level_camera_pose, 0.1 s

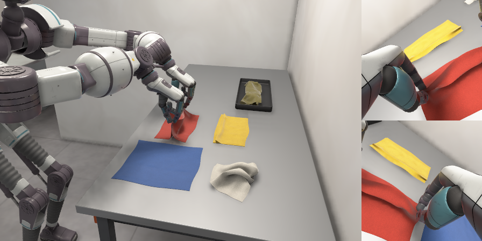R -36 494 1015, -1 100 1, 97 1 -23, 0, tips 21 51 152, 28 68 154, 9 56 79. L 11 511 1205, -1 100 0, -97 0 25, 0, tips 22 -46 152, 25 -67 153, 9 -56 79. Base. Camera 1435, 0 44 90, 100 0 0
R491623504499600501597501477000t500500500i500500500m500500500 L503628551499600500403500525000t500500500i500500500m500500500 B500500500

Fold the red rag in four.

R491622504t503519492i501481492 L503625552500600499403500525000t502481493i503517493
